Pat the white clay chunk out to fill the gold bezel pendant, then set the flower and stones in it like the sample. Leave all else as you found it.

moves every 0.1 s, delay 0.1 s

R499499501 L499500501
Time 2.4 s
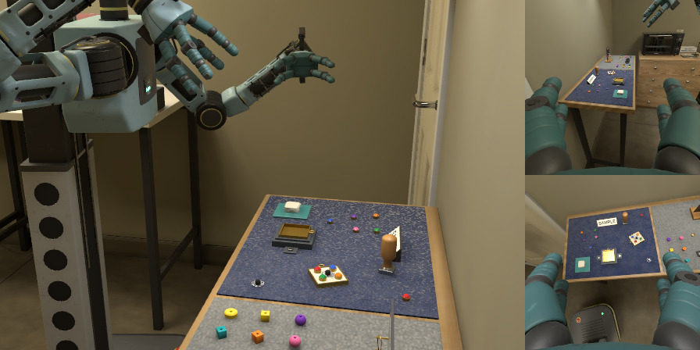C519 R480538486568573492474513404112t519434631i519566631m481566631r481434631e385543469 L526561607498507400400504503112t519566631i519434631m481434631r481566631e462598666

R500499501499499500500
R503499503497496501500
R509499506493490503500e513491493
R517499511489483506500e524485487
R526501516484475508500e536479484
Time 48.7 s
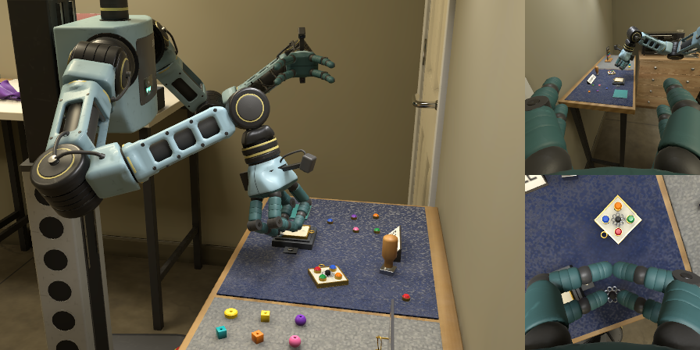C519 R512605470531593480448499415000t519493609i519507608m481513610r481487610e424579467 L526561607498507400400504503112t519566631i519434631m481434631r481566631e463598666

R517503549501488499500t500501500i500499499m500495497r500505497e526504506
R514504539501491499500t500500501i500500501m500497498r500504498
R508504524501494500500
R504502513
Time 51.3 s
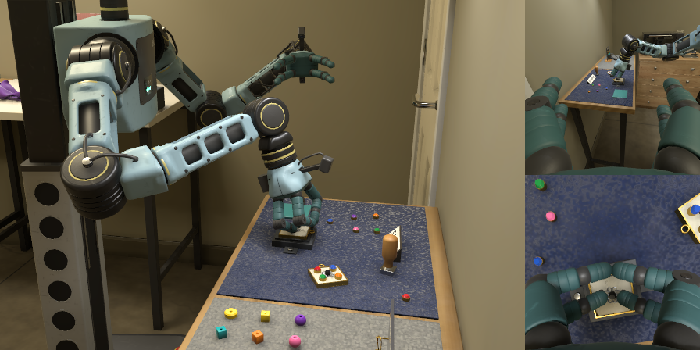C519 R520613489534593486462500407001t519491608i519508607m481513609r481487609e433581469 L526561607498507400400504503112t519566631i519434631m481434631r481566631e462598666

R499495501t500494501m500505501
R499492501m500503501
R504487507500496499500
R511482514500491499500
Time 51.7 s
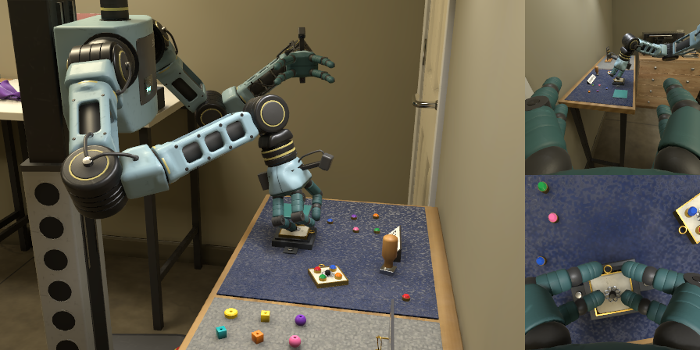C519 R520611489534593486462500407017t519483609i519516609m481517609r481483609e433581469 L526561607498507400400504503112t519566631i519434631m481434631r481566631e462598666

R520483525500485499500
R528487534500481500500e535507516
R533494541500479500500e539510521
R535499543500478499500e539510525
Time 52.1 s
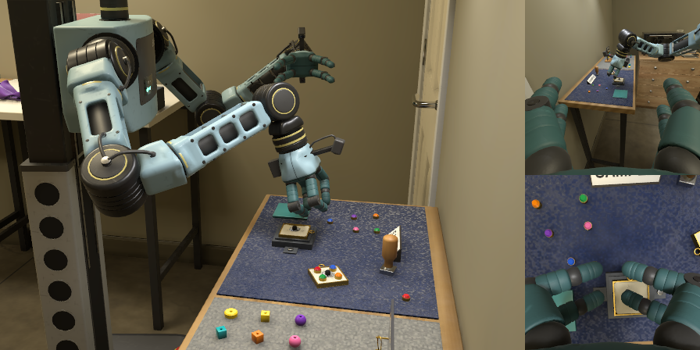C519 R527606497536593492478500403017t519483609i519517609m481517609r481483609e440581471 L526561607498507400400504503112t519566631i519434631m481434631r481566631e462597666

R531505539500480499500
R523511531500483499500
R514511520500488499500
R506508510500493499500
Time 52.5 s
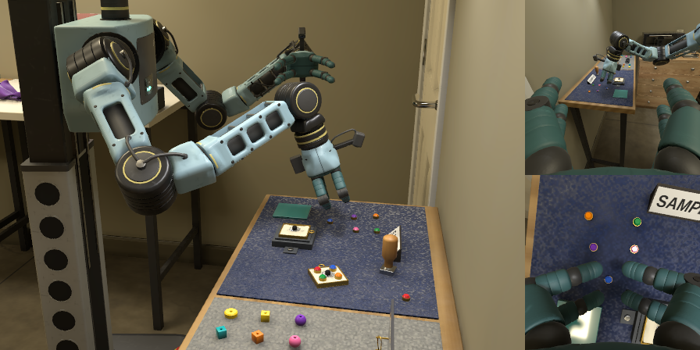C519 R537608509537593499499500400017t519483609i519517609m481517609r481483609e451584478 L526561607498507400400504503112t519566631i519434631m481434631r481566631e462597666

hold
hold
hold
hold
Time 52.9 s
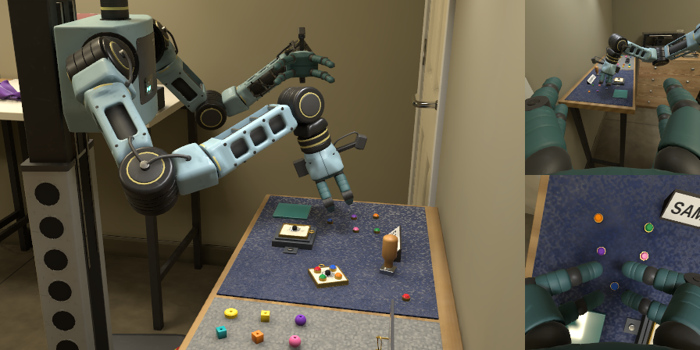C519 R538610511538593501503500400017t519483609i519517609m481517609r481483609e452584479 L526561607498507400400504503112t519566631i519434631m481434631r481566631e462597666

hold
R500507498t500502500i500498500m500498500r500502500
R501514497t500502499i500497498m500497498r500503498
R501517497t500500501i500499500m500499500r500501500
R500514499t500501500m500499500r500501500
